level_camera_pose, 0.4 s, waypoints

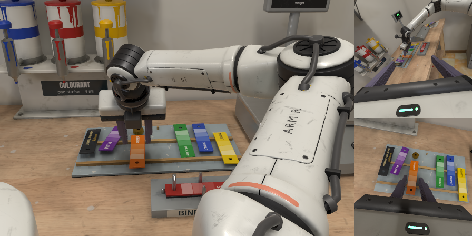R -92 387 678, -5 84 54, 100 0 9, 42. L -322 179 324, 68 38 63, 55 30 -78, 128. Camera 458, 0 44 90, 100 -1 0
R477597419495584554600500509042 L420545331568538563555530422128

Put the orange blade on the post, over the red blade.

R477607419
